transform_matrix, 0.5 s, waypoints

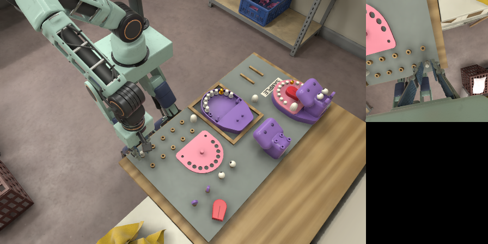R 369 -234 59, 0 0 -100, 1 -100 0, 26. Base. Camera 741 -418 865, -38 38 -85, 70 71 0
matrix: 1.000 0.007 0.003 0.369 0.007 -1.000 0.002 -0.234 0.003 -0.002 -1.000 0.059; gripper: 0.026
base: 0.000 0.000 0.000

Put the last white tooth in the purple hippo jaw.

matrix: 1.000 -0.003 -0.001 0.369 -0.003 -1.000 -0.002 -0.234 -0.001 0.002 -1.000 0.054; gripper: 0.000
